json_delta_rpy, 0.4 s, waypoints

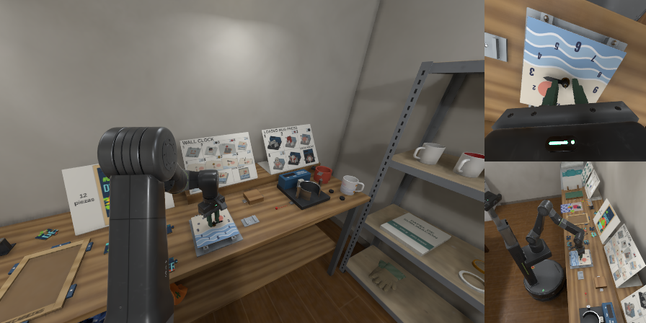R 362 -417 52, 0 0 -100, 6 100 0, 27. Base. Camera -109 -71 633, 59 -68 -44, -76 -65 0

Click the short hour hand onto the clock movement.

{"arm": {"position": {"x": 15.1, "y": 13.1, "z": 30.0}, "rotation": {"roll": -0.2, "pitch": -0.2, "yaw": 0.1}}, "base": {"forward": -0.4, "left": 0.3, "turn_left": 0.0}}
